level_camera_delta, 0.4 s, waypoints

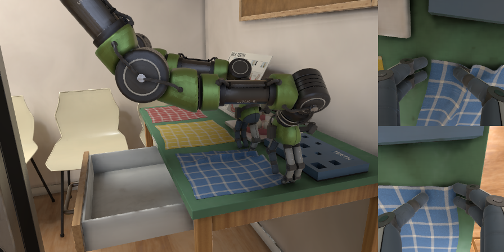R 226 350 684, 0 100 0, 30 0 -95, 37, tips 0 -28 145, 12 26 147, -12 26 147. L 173 351 877, 0 100 1, 29 1 -96, 38, tips 0 27 144, 12 -28 146, -12 -28 146. Base. Camera 1147, -1 30 95, 100 4 0

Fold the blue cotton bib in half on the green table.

R500503500499500500479t500506499i500495499m500495499 L500502500500500500522t500513502i500491502m500492502 B500500500
